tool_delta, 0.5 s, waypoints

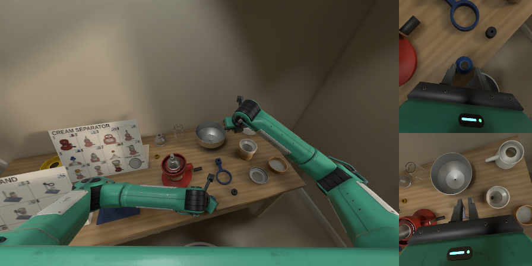R 159 505 519, -8 88 48, 99 0 16, 13. L 47 699 246, 30 90 33, 75 0 -66, 45. Base. Camera 763, 0 72 70, 100 0 0

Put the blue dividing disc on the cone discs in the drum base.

R500500500 L497499535 B500500500
